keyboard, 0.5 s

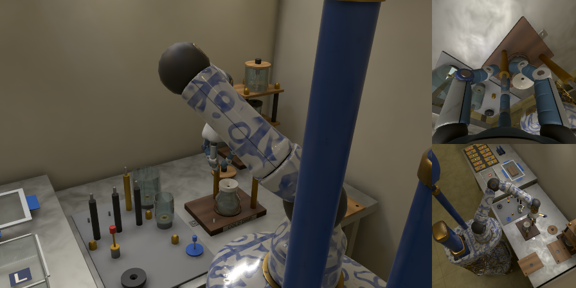R 18 537 969, 0 100 0, 70 0 -72, 21, tips 0 -19 145, 20 7 146, -13 11 145. Base. Camera 676, 1 43 90, 100 -3 0

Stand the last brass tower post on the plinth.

> z8 index -2 1 1 middle -2 -1 1
